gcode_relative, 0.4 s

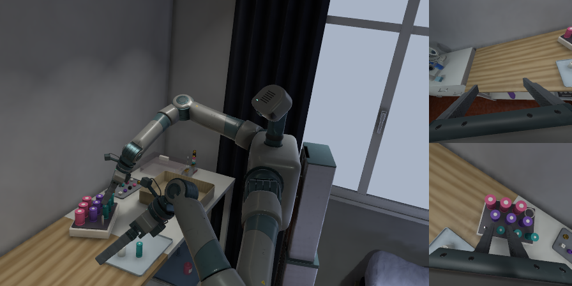R 735 -98 152, 42 9 -90, 22 -98 0, 35. L 469 491 370, 67 11 -73, -8 -97 -22, 128. Base. Camera 139 1345 1059, 9 -93 -36, -99 -14 10

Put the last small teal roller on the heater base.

T1 G91 G1 X-69.4 Y51.4 Z18.6 A0.1 B-0.2 C5.7 S35.4
T2 G91 G1 X-0.3 Y-0.1 Z0.2
